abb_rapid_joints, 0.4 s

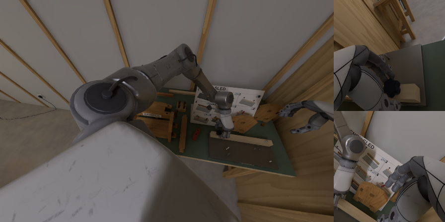R joints 53 47 -40 121 64 -75 31, 613 -83 1200, -3 11 -99, 71 70 6, 55, tips 13 15 134, 25 87 135, 6 87 136, -12 87 131. L joints 75 38 -115 72 -27 40 73, 572 81 911, 0 2 -100, 37 93 2, 43, tips 14 -21 134, 26 -81 136, 7 -81 135, -11 -43 71. Torso joints 891. Base. Head 50 54. Camera 105 56 1580, 38 45 -81, 76 -65 0
T_ROB_R: MoveAbsJ [53.3,47.1,-40.3,121.5,63.5,-74.7,30.7], vmax, fine, tool0;
T_ROB_R: g_MoveTo 55.4;
T_ROB_R: Set_thumb [12.8,15.2,133.8];
T_ROB_R: Set_index [25.3,86.7,135.4];
T_ROB_R: Set_middle [6.2,86.9,135.6];
T_ROB_R: Set_ring [-11.7,87.1,131.3];
T_ROB_L: MoveAbsJ [74.5,38.1,-115.1,71.9,-26.7,40.5,72.9], vmax, fine, tool0;
T_ROB_L: g_MoveTo 43.4;
T_ROB_L: Set_thumb [13.7,-21.0,133.8];
T_ROB_L: Set_index [25.9,-80.5,135.7];
T_ROB_L: Set_middle [6.8,-80.6,135.1];
T_ROB_L: Set_ring [-10.6,-43.3,71.1];
Set_torso [890.7];
Set_base [0.0,0.0,0.0];
Set_head [49.7,53.6];

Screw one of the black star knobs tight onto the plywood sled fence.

T_ROB_R: MoveAbsJ [53.3,47.1,-40.3,121.4,63.5,-74.7,30.6], vmax, fine, tool0;
T_ROB_R: g_MoveTo 55.7;
T_ROB_R: Set_thumb [12.4,15.0,133.8];
T_ROB_R: Set_index [25.2,86.9,135.4];
T_ROB_R: Set_ring [-11.7,87.3,131.3];
T_ROB_L: MoveAbsJ [78.0,44.0,-124.4,94.2,-19.2,-6.5,107.4], vmax, fine, tool0;
T_ROB_L: g_MoveTo 43.2;
T_ROB_L: Set_thumb [13.3,-21.2,133.8];
T_ROB_L: Set_index [25.8,-81.0,135.3];
T_ROB_L: Set_middle [6.8,-80.5,135.1];
T_ROB_L: Set_ring [-10.6,-43.2,71.2];
Set_base [-0.1,0.0,0.0];
